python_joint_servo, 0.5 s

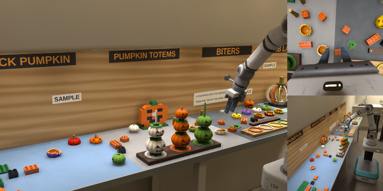R joints 106 11 120 15 31 -35, -49 -477 913, 4 -34 -94, -99 -12 0, 38. Torso joints 385. Base. Camera 1152 578 1334, -52 -82 -22, -84 54 1
arm.servo_j([1.856, 0.198, 2.095, 0.262, 0.545, -0.605])
arm.gripper.move(0.038)
torso.move(0.385)
base.move(0.000, 0.000, 0.000)

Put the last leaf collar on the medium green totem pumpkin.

arm.servo_j([2.016, 0.357, 1.989, 0.383, 0.524, -0.877])
